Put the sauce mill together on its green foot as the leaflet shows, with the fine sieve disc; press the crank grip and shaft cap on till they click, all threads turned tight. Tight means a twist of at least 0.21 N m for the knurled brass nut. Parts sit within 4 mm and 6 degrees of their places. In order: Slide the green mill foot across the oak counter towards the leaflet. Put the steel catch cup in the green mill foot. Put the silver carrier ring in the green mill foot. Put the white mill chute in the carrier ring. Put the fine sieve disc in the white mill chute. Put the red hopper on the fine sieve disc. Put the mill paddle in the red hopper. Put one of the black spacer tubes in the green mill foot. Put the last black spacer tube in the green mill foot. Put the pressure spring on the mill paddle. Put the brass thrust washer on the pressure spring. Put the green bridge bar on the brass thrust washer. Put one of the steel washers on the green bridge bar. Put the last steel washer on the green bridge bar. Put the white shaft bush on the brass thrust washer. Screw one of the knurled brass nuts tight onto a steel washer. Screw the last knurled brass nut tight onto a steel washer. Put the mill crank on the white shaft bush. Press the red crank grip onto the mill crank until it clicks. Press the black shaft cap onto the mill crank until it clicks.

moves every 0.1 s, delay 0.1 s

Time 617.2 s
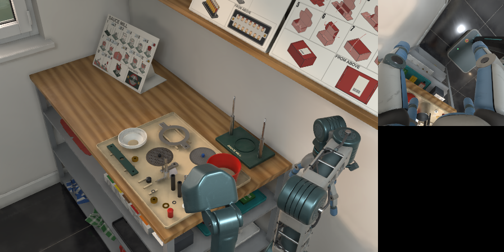C539 R601753484500600500415500448161t500407658i593500658m500593658r407500658e571696426

hold
B500500502
B500500509
B500500518
B500500527
B500500535
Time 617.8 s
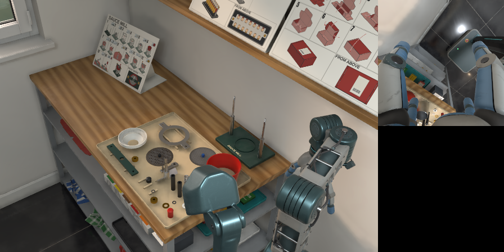C539 R598753486500600500417500445161t500407658i593500658m500593658r407500658e570696427

R499500500 B500500543
B500500550
B500500556
B500500561
B500500567
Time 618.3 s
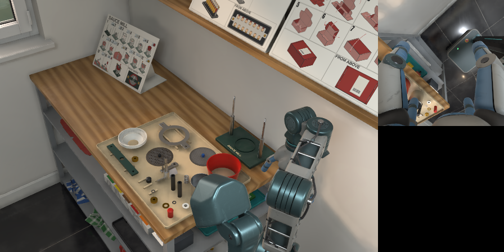C539 R580753495500600500428500430161t500407658i593500658m500593658r407500658e564696431

R499500501 B500500572
B500500575
B500500578
B500500580
B500500581
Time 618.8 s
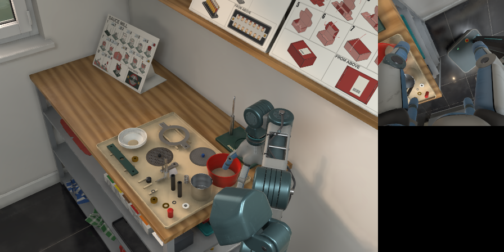C539 R550753501500600500451500413161t500407658i593500658m500593658r407500658e554696436

B500500581
B500500581
B500500579
B500500576
B500500572
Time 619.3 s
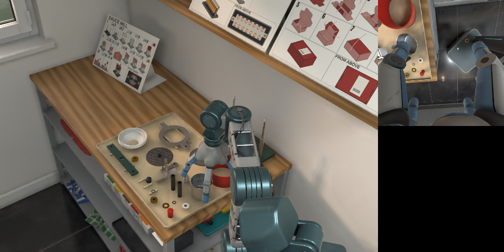C539 R517753498500600500480500402161t500407658i593500658m500593658r407500658e541696437

B500500567
B500500561
B500500555
R501500500 B500500549
B500500542
